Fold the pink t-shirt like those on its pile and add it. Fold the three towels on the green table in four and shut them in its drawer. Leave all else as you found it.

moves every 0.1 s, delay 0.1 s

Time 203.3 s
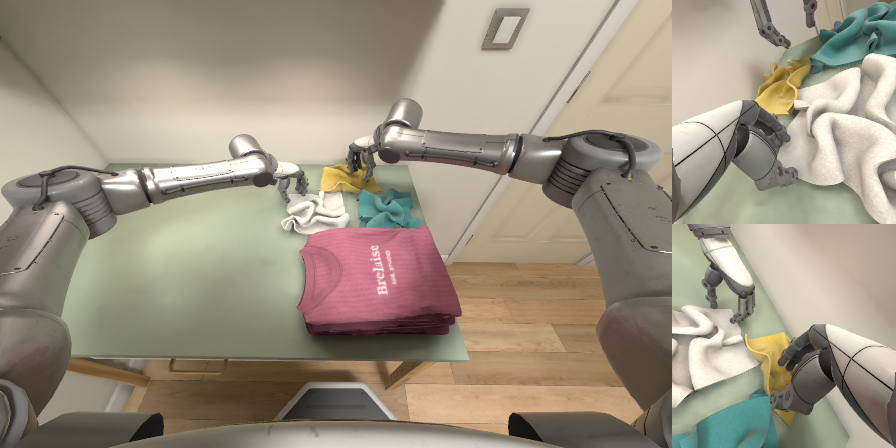C549 R514609405500600500439500579042t514522634i525579635m507580635r489580631e597549327 L460630402500600500429500430041t514478634i525421635m506421635r489420631e385561319 E500549

L500503499
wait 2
Lm500499500
hold
Lt500499500i500502500m500501500r500502500
Lt501496500i500505500m500504500r500505500
hold
Lt501496500i500505500m500505500r500505500
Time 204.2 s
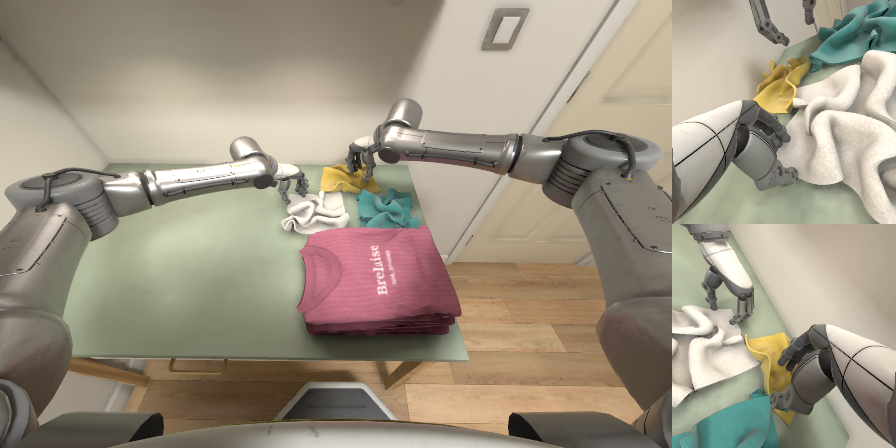C549 R514609405500600500439500579042t514522634i525579635m507580635r489580631e597549327 L460631402500600500429500430040t514477634i525422636m506421635r489422631e385562319 E500549

Lt501497500i500506500m500505500r500505500
Lt501497500i500506500r500505500
Lt501497500i500506499m500505500r500505500
Lt501496500i500507499m500505500r500505500
Lm500505500r500505500
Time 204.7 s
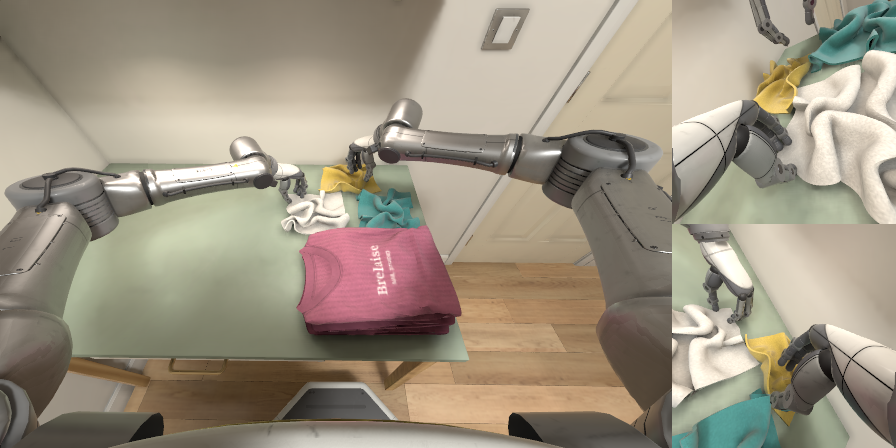C549 R514609405500600500439500579042t514522634i525579635m507580635r489580631e597549327 L460631402500600501429500430029t515473634i525428636m506428635r489430631e385562319 E500549

Lt501496500i500505500m500505500r500505500
Lt501496500i500504500m500505500r500505500
Lt501496500i500505500m500505500r500505500
Lt501496500i500505500m500505500r500505500
Lt501495500i500506500m500505500r500505500
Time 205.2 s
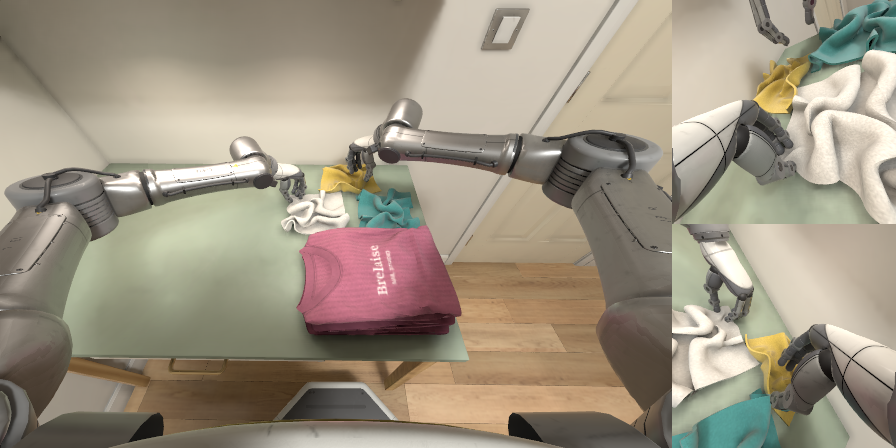C549 R514609405500600500439500579042t514522634i525579635m507580635r489580631e597549327 L460631402500600500429500430016t515468634i525435636m506436635r489438631e385562319 E500549

Lt501495500i499506500m500505500r500505500
Lt501495500i499507500m500505500r500505500
Lt501495500i499507499m500506500r500505500
Lt501495500i500508498m500506499r500505500
Lt501495500i500507498m500506499
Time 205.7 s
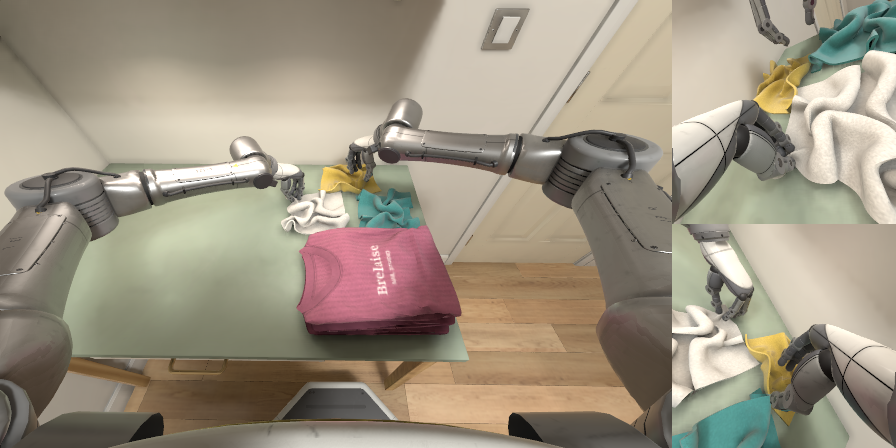C549 R514609405500600500439500579042t514522634i525579635m507580635r489580631e597549327 L460631402500600500429500430003t516462635i525443636m506443636r489446632e385562319 E500549

Lt501494500
Lt501491497i498505498m500503498
Lt503477492i496513495m499508496
Lt504465484i494520491m499512494
Lt505462482i494522490m499513494
Lt505462482
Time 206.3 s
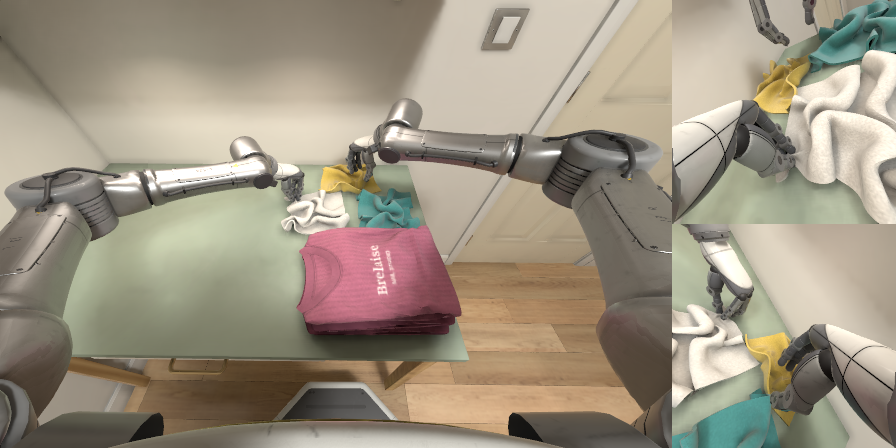C549 R514609405500600500439500579042t514522634i525579635m507580635r489580631e597549327 L460631402500600500429500430000t517461635i526446636m507446636r489448632e385562319 E500549

Lt505462481
Lt505461481m498513493
Lt505461482
Lt505461482i493521490
Lt505461481
Lt505461481i493522489
Lt505461481i493522489
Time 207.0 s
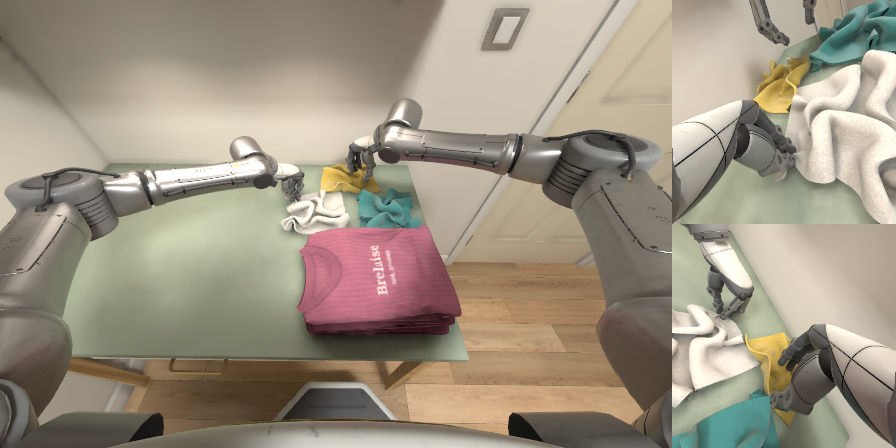C549 R514609405500600500439500579042t514522634i525579635m507580635r489580631e597549327 L460631402500600500429500430000t517461635i526446636m509446636r489448632e385562319 E500549

Lt505461481
Lt505461481
Lt505461481
Lt505461481
Lt505461481
Lt505461481
Lt505461481
Lt505461481
Lt505461481
Lt505461481
Lt505461481
Lt505461481
Lt505461481
Lt505461481
Lt505461481
Lt505461481
Lt505461481
Lt505461481
Lt505461481
Lt505461481
Lt505461481
Lt505461481
Lt505461481
Lt505461481
Lt505461481
R498501499 L500499499t505461481
R495502499500499500500 L500497499t505461481
R492504499500497500500 L498495499t505461481
R490505499500496500500 L497493499t505461481
R488506499501496500500 L495492499t505461481
